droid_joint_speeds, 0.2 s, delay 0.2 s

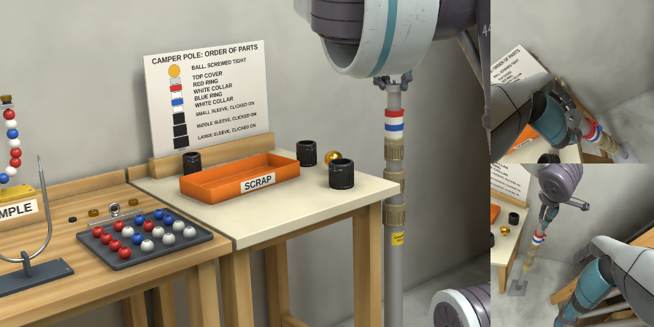R joints 7 106 9 134 70 -56 58, 540 -364 1166, 0 0 -100, 100 0 0, 119, tips 21 -14 152, 30 130 154, 6 130 155. L joints 115 0 -110 74 69 -82 108, 796 -180 1062, -1 -1 -100, -88 -48 1, 40, tips 21 -28 153, 30 -89 154, 6 -88 154. Torso joints 526. Camera -815 522 1367, 95 -15 -29, -18 -98 -7

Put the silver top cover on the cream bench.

[-0.06, 0.03, 0.03, -0.01, 0.00, 0.03, 0.02, 0.00, 0.000, 0.000, 0.000, 0.000, 0.000, 0.000, 0.000, 0.000, 0.000, 0.09, 0.12, 0.06, 0.00, 0.06, -0.02, -0.17, 0.79, 0.000, 0.000, 0.000, 0.000, 0.000, 0.000, 0.000, 0.000, 0.000, 0.002]
